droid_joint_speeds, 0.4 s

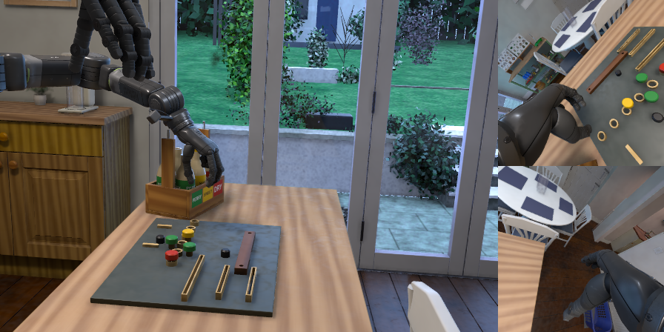R joints 114 38 -80 70 -110 95 -133, 595 -287 460, 0 0 -100, 94 -34 0, 96, tips 15 -12 123, 21 106 124, 4 106 125, -13 107 122, -28 104 102. L joints 92 72 -103 99 70 -44 29, 514 381 144, 1 1 -100, -99 14 -1, 38, tips 15 -20 124, 24 -73 125, 6 -73 125, -10 -41 66, -22 -39 60. Torso joints 322. Base. Camera 898 -899 494, -19 96 -23, 98 21 4

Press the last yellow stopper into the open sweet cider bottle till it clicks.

[0.00, 0.00, 0.00, 0.00, 0.00, 0.00, 0.00, 0.00, 0.000, 0.000, 0.000, 0.000, 0.000, 0.000, 0.000, 0.000, 0.000, 0.000, 0.000, 0.000, 0.000, 0.000, 0.000, -0.31, -0.38, 0.02, 0.15, -0.72, -0.09, 0.94, 0.61, 0.000, 0.000, 0.000, 0.000, 0.000, 0.000, 0.000, 0.000, 0.000, 0.000, 0.000, 0.000, 0.000, 0.000, 0.000, 0.000, 0.000, 0.000, 0.000]
